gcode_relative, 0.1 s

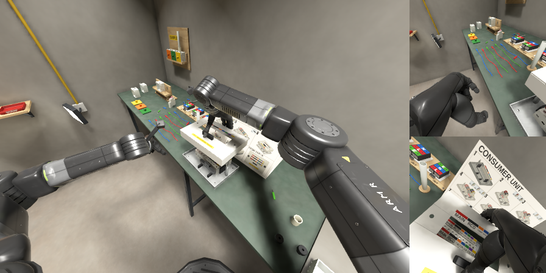R 577 50 196, -13 8 -99, 80 -58 -16, 96, tips 15 -23 118, 21 114 120, 4 113 123, -13 112 120, -28 104 102. L 492 291 122, 37 -30 -88, -62 -78 0, 29, tips 15 -17 124, 15 -77 126, 7 -43 75, -10 -40 66, -21 -39 60. Base. Head 10 39. Camera 87 18 576, 75 13 -65, 17 -99 0

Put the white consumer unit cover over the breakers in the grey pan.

T1 G91 G1 X-2.7 Y2.1 Z-17.7 A-0.1 B-0.4 C-1.4 S96.0
T2 G91 G1 X0.0 Y0.0 Z0.0 A0.0 B0.0 C0.0 S28.9
